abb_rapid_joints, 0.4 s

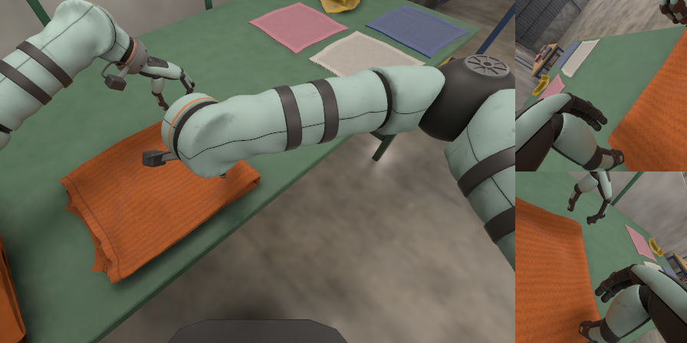R joints 98 24 -76 108 96 -123 150, 452 62 910, -2 1 -100, 99 -10 -2, 39, tips 13 14 104, 18 65 105, 3 65 106. L joints 71 52 -43 77 112 -82 -4, 624 186 905, -2 2 -100, -51 86 3, 39, tips 13 -13 105, 18 -65 106, 4 -65 105. Torso joints 187. Base. Head 0 45. Camera 176 1 1292, 55 0 -83, 0 -100 0
T_ROB_R: MoveAbsJ [97.9,24.3,-75.8,108.3,95.7,-122.6,150.4], vmax, fine, tool0;
T_ROB_R: g_MoveTo 38.7;
T_ROB_R: Set_thumb [12.8,13.9,104.2];
T_ROB_R: Set_index [17.9,65.0,105.0];
T_ROB_R: Set_middle [3.4,65.5,105.7];
T_ROB_L: MoveAbsJ [71.3,51.9,-43.3,76.7,112.2,-81.6,-4.0], vmax, fine, tool0;
T_ROB_L: g_MoveTo 39.3;
T_ROB_L: Set_thumb [12.9,-13.3,104.8];
T_ROB_L: Set_index [17.6,-65.4,105.6];
T_ROB_L: Set_middle [3.8,-65.0,105.3];
Set_torso [187.0];
Set_base [0.0,0.0,0.0];
Set_head [0.0,44.9];

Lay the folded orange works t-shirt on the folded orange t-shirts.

T_ROB_R: MoveAbsJ [103.0,22.8,-80.5,102.0,106.5,-126.4,167.0], vmax, fine, tool0;
T_ROB_R: g_MoveTo 38.8;
T_ROB_R: Set_thumb [13.1,13.7,104.1];
T_ROB_R: Set_index [17.9,65.0,104.9];
T_ROB_R: Set_middle [3.4,65.4,105.7];
T_ROB_L: MoveAbsJ [72.1,51.9,-44.8,77.3,108.1,-79.7,2.0], vmax, fine, tool0;
T_ROB_L: g_MoveTo 39.5;
T_ROB_L: Set_thumb [13.0,-12.9,104.9];
T_ROB_L: Set_index [17.6,-65.6,105.7];
T_ROB_L: Set_middle [3.8,-64.9,105.9];
Set_torso [185.4];
Set_head [0.0,45.1];
